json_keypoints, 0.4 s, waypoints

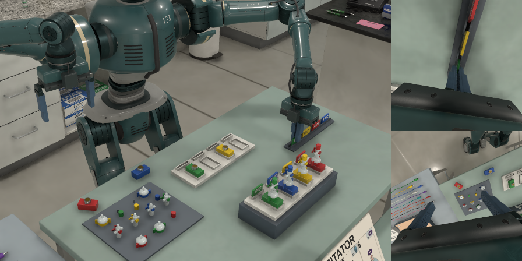R 320 -358 289, 0 0 -100, 0 100 0, 110. L 473 314 33, 0 0 -100, 98 20 0, 4. Base. Camera 1382 -754 946, -67 50 -55, 59 81 1
{"right": {"points": [320.3, -358.0, 409.4, 320.3, -423.2, 289.4, 320.3, -293.2, 289.3]}, "left": {"points": [472.6, 314.8, 152.5, 484.4, 316.9, 32.5, 461.1, 312.1, 32.5]}, "base": [0.0, 0.0, 0.000]}

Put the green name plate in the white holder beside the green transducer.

{"right": {"points": [320.3, -358.0, 409.4, 320.3, -423.2, 289.5, 320.3, -293.2, 289.4]}, "left": {"points": [469.1, 300.4, 181.6, 479.1, 302.1, 61.6, 459.5, 298.1, 61.6]}, "base": [-0.2, 0.1, 0.000]}
